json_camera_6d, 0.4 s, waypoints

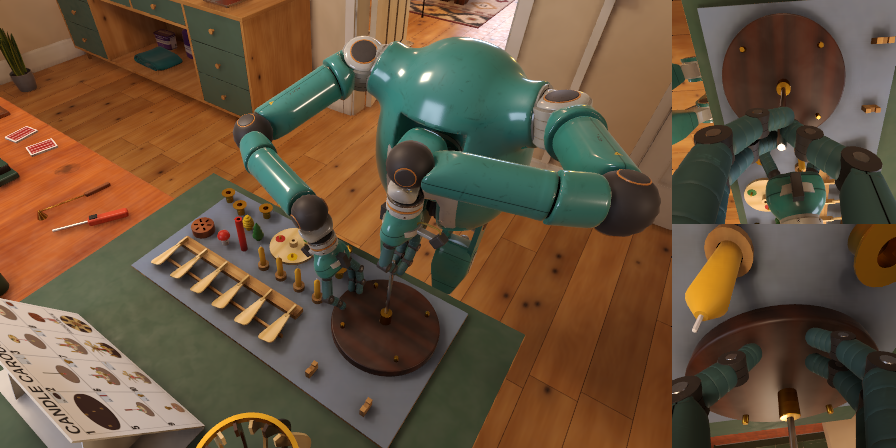R 27 159 989, 33 77 54, 58 -62 53, 35, tips 0 -27 146, 12 25 147, -12 25 147. L 112 79 828, 0 72 70, -67 52 -53, 0, tips 0 5 144, 12 0 144, -12 -9 147. Base. Camera 850, 0 -72 -69
{"right": {"position": [0.027, 0.159, 0.989], "rotation": [-0.746, -0.137, 0.652, 0.576, -0.625, 0.528], "gripper": 0.035, "thumb": [0.000, -0.027, 0.146], "index": [0.012, 0.025, 0.147], "middle": [-0.012, 0.025, 0.147]}, "left": {"position": [0.112, 0.079, 0.828], "rotation": [0.741, 0.465, -0.484, -0.671, 0.518, -0.531], "gripper": 0.000, "thumb": [0.000, 0.005, 0.144], "index": [0.012, 0.000, 0.144], "middle": [-0.012, -0.009, 0.147]}, "base": [0.000, 0.000, 0.000]}

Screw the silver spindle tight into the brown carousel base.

{"right": {"position": [0.027, 0.160, 0.992], "rotation": [-0.744, -0.143, 0.652, 0.577, -0.630, 0.520], "gripper": 0.037, "thumb": [0.000, -0.028, 0.146], "index": [0.012, 0.025, 0.147], "middle": [-0.012, 0.025, 0.147]}, "left": {"position": [0.105, 0.080, 0.827], "rotation": [-0.063, 0.695, -0.716, -0.998, -0.045, 0.044], "gripper": 0.000, "thumb": [0.000, -0.010, 0.135], "index": [0.012, 0.009, 0.139], "middle": [-0.012, 0.008, 0.139]}, "base": [0.000, 0.000, 0.000]}
